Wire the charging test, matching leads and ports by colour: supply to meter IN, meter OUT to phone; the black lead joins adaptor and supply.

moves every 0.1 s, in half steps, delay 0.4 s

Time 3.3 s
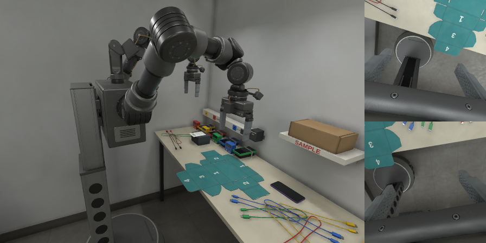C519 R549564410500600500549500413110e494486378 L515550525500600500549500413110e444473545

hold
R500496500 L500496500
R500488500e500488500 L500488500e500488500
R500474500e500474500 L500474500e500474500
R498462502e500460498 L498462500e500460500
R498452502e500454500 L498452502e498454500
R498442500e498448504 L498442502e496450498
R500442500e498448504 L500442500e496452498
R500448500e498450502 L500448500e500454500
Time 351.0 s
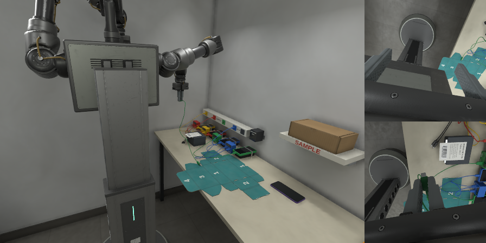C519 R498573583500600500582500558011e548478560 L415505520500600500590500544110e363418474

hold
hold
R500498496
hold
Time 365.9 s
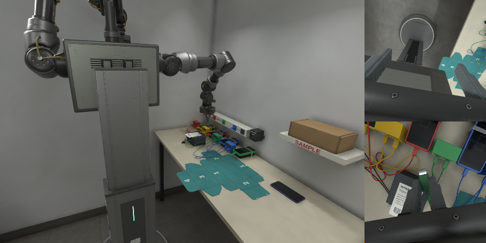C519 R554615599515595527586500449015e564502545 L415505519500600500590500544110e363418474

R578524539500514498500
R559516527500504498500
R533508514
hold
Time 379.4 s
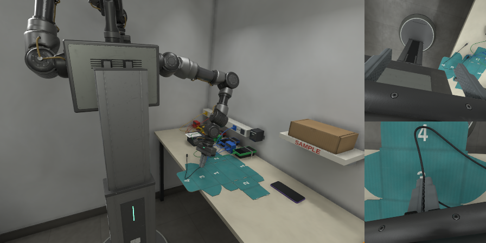C519 R531646484477596481436500577002e568530530 L415505519500600500590500544110e363418474

R505482511
R509464523500502500500
R514446534500504500500
R520434536502506500500
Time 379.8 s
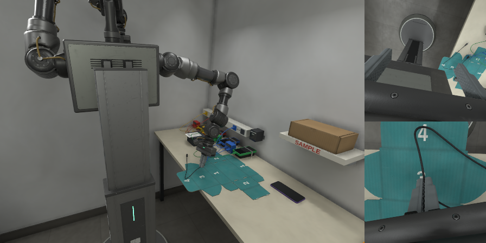C519 R532646484477596481436500577002e568530530 L415505519500600500590500544110e363418474

R525428531502506500500
R529430513500508502500
R533438494500508502500
R529464473500508500500
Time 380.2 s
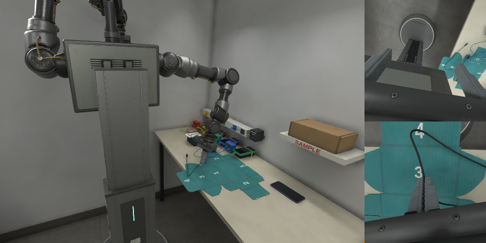C519 R533640488477596481437500577002e568523534 L415505519500600500590500544110e363418474

R520498462
R509532453500504500500
R506552448
R499564452
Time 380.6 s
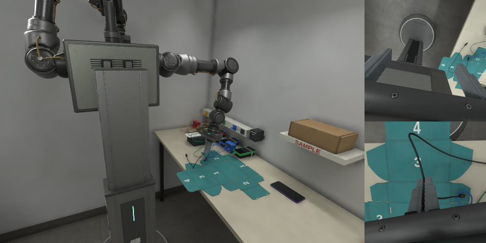C519 R539627491476595482441500580002e568510539 L415505519500600500590500544110e363418474

R496568459
R494574467
R493576475
R492578481
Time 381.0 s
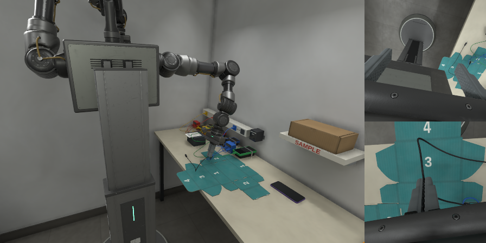C519 R542629484475595483443500582002e569517534 L415505519500600500590500544110e363418474

R492576483
R494562485
R495546487
R497526494
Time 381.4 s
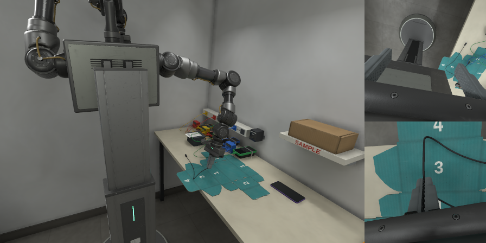C519 R541645476475595483443500582002e569530527 L415505519500600500590500544110e363418474

hold
hold
hold
hold
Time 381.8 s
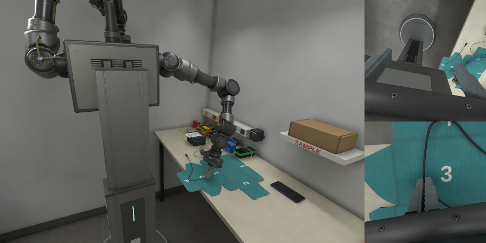C519 R540657473475596483443500582002e568541521 L415505519500600500590500544110e363418474

R500500498
R500500498500500500516
hold
hold
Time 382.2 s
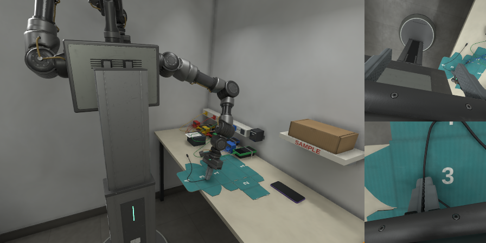C519 R539659473476596483443500582002e567542520 L415505519500600500590500544110e363418474

hold
R500496500
R500482502500502500500
R501468508500510500500
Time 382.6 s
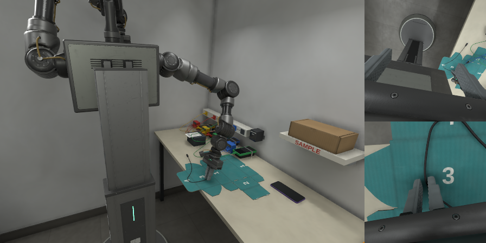C519 R539659473476596483443500582017e567542520 L415505519500600500590500544110e363418474

R504458521500532500500
R506458537500554500500
R511468549500576500500
R511482560502588500500
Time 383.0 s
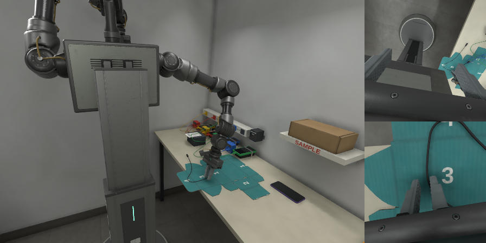C519 R539657473476596483444500583018e567541521 L415505519500600500590500544110e363418474

R515488564502594500500
R515488566502596500500e502494498
R515488566500598502500e500498502
R515492564500596502500e500500498
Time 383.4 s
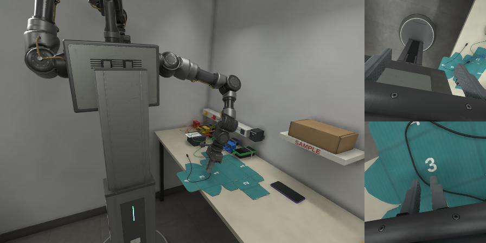C519 R541650481471596494480500598018e569534522 L415505519500600500590500544110e363418474

R517496564502596502500
R519500563502596500500
R519502561502596500500
R519502561502596500500
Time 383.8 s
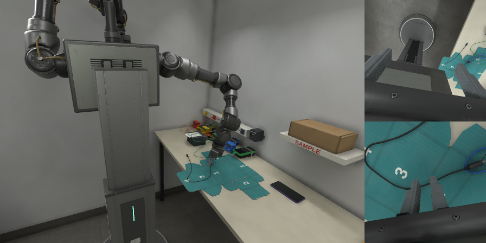C519 R544648493473596513543500590018e570533522 L415505519500600500590500544110e363418474

R520502559502594500500
R520502553502586500500
R515500542502566500500
R511500527500546500500
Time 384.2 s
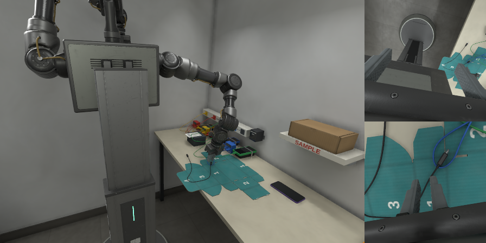C519 R547648506486595527589500545018e570532522 L415505519500600500590500544110e363418474

R505500513500522500500
R502500504500508500500
hold
hold
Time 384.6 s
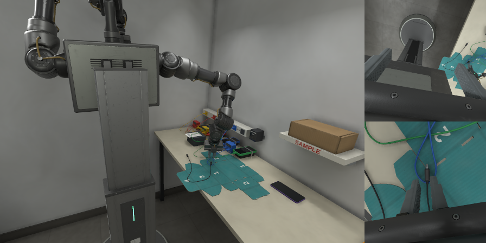C519 R551648515502595531600500495018e570531524 L415505519500600500590500544110e363418474

R498502500500500500497
R500510502500504500500
R499522508500508500500
R501538512500512500500
R502546514500512500500
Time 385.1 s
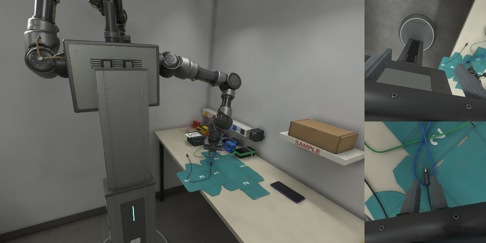C519 R551648516504595531599500488018e570531525 L415505519500600500590500544110e363418474

R503544510498510500500
R501536506
R500524502
R498514500
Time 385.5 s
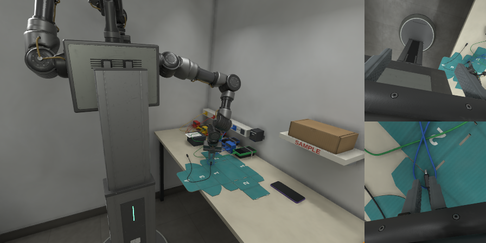C519 R551652518505595531599500483015e569533524 L415505519500600500590500544110e363418474

R498506498
R497502494
R497502490
R496504485
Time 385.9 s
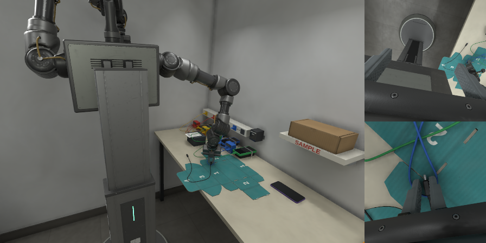C519 R552660519506595530598500479015e568538522 L415505519500600500590500544110e363418474

R498504486
R497504488500500502500
R497504490500500502493
R497504492500500502493
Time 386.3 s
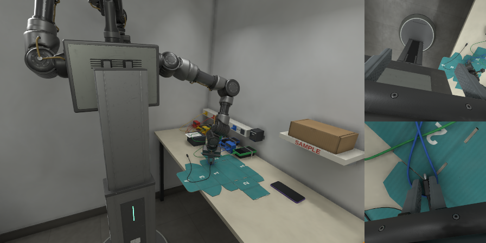C519 R551660519507595530598500479015e568539522 L415505519500600500590500544110e363418474

R499504492498500502492
R499504494498502502495
R499504494498502502495
R499504494498500502495
